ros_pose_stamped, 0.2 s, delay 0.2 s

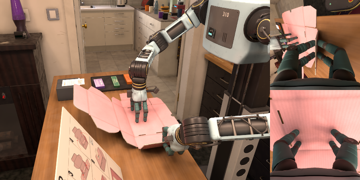R 440 -20 16, 0 0 -100, 2 100 0, 81, tips 19 -48 131, 19 49 131, -19 49 131, -19 -49 131. L 390 232 52, 1 -69 -72, 0 72 -69, 0, tips 19 12 127, 19 -4 125, -19 -4 125, -19 11 127. Base. Camera 660 804 570, -21 -87 -45, -97 23 1
right_pose: {position: {x: 0.4401, y: -0.0199, z: 0.0164}, orientation: {x: -0.008, y: -1.000, z: 0.000, w: 0.001}}
right_gripper: {position: 0.0809}
right_thumb: {thumb_x: 0.0185, thumb_y: -0.0484, thumb_z: 0.1312}
right_index: {index_x: 0.0186, index_y: 0.0487, index_z: 0.1311}
right_middle: {middle_x: -0.0186, middle_y: 0.0494, middle_z: 0.1311}
right_ring: {ring_x: -0.0186, ring_y: -0.0488, ring_z: 0.1310}
left_pose: {position: {x: 0.3905, y: 0.2324, z: 0.0521}, orientation: {x: 0.000, y: 0.927, z: -0.375, w: 0.007}}
left_gripper: {position: 0.0000}
left_thumb: {thumb_x: 0.0186, thumb_y: 0.0120, thumb_z: 0.1270}
left_index: {index_x: 0.0186, index_y: -0.0039, index_z: 0.1253}
left_middle: {middle_x: -0.0186, middle_y: -0.0037, middle_z: 0.1250}
left_ring: {ring_x: -0.0186, ring_y: 0.0113, ring_z: 0.1273}
base: {forward: 0.0000, left: 0.0000, turn_left: 0.000}

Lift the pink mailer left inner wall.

right_pose: {position: {x: 0.4406, y: -0.0202, z: 0.0064}, orientation: {x: -0.011, y: -1.000, z: -0.002, w: 0.000}}
right_gripper: {position: 0.0833}
right_thumb: {thumb_x: 0.0186, thumb_y: -0.0470, thumb_z: 0.1312}
right_index: {index_x: 0.0186, index_y: 0.0519, index_z: 0.1313}
right_middle: {middle_x: -0.0186, middle_y: 0.0454, middle_z: 0.1311}
right_ring: {ring_x: -0.0186, ring_y: -0.0441, ring_z: 0.1317}
left_pose: {position: {x: 0.3920, y: 0.2325, z: 0.0521}, orientation: {x: 0.000, y: 0.927, z: -0.375, w: 0.007}}
left_gripper: {position: 0.0323}
left_thumb: {thumb_x: 0.0185, thumb_y: 0.0231, thumb_z: 0.1310}
left_index: {index_x: 0.0186, index_y: -0.0238, index_z: 0.1311}
left_middle: {middle_x: -0.0186, middle_y: -0.0237, middle_z: 0.1309}
left_ring: {ring_x: -0.0186, ring_y: 0.0286, ring_z: 0.1317}
